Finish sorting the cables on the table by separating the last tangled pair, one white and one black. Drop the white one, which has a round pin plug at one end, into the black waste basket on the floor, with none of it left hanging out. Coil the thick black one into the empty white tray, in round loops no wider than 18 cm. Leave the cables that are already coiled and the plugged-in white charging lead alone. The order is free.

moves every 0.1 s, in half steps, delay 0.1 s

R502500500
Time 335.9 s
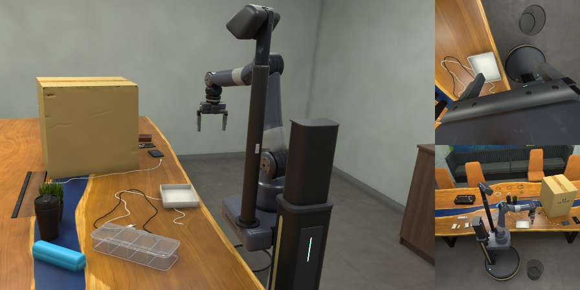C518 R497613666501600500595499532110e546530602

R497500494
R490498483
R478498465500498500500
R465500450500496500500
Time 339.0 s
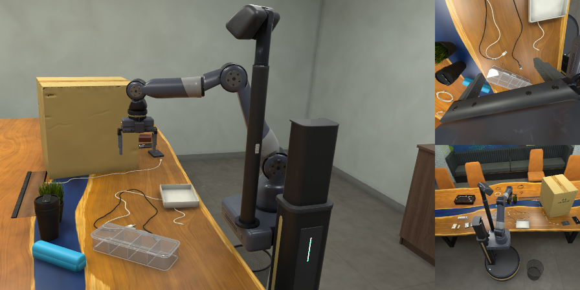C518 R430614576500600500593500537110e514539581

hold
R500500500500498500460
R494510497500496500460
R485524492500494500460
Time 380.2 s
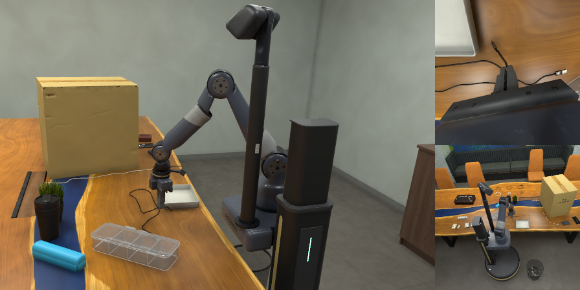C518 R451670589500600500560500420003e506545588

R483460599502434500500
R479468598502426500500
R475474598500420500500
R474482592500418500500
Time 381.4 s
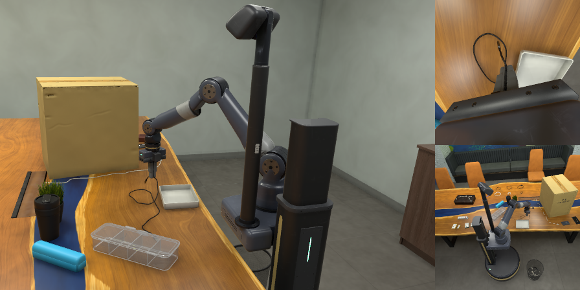C518 R432666642501600500564500577003e495561614

R460550534502420502500
R461552526502424500500
R468546519500436500500
R477540512500450502500
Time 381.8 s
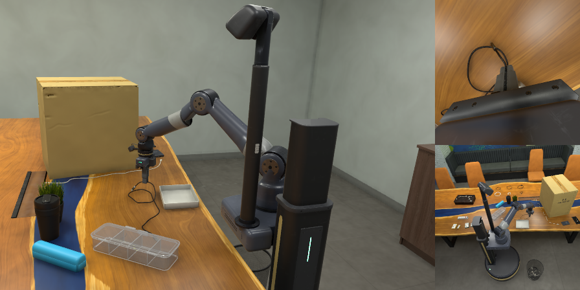C518 R424676648501600500517500599003e489572617

R485528506500466502500
R492516501502480500500
R496506500
R500502498500498500500
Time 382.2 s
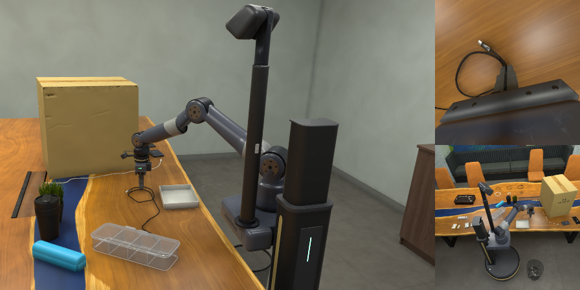C518 R420683650501600500488500599003e485579619

hold
hold
hold
hold
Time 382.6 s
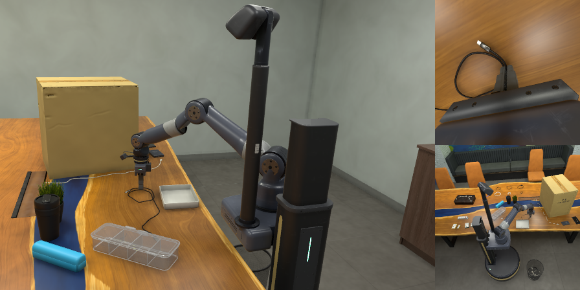C518 R420683650501600500488500599003e485580619

R502496498
hold
hold
hold
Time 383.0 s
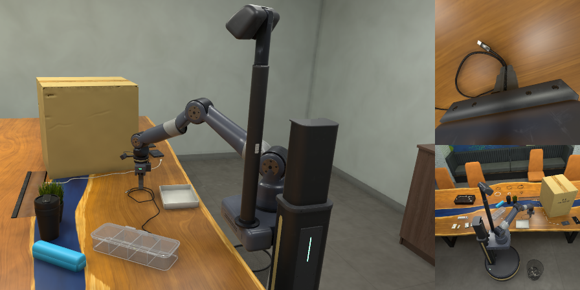C518 R420683650500600500488500599003e485579619

R502498500500500500511
hold
hold
R502498498
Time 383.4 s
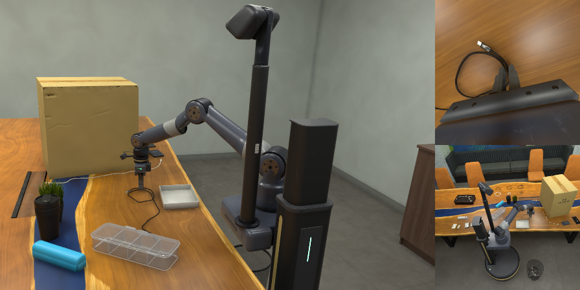C518 R420683650501600500488500599014e485579619

R502492498500496502500
R502480498500492502500
R505466492500484500500
R508456481500472500500
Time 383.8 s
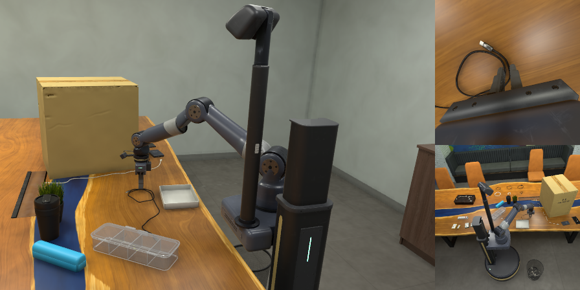C518 R420680650500600500484500599014e486577618

R512452461500458500508
R519454438502446502500
R525466414502438502500
R529482399500434500500
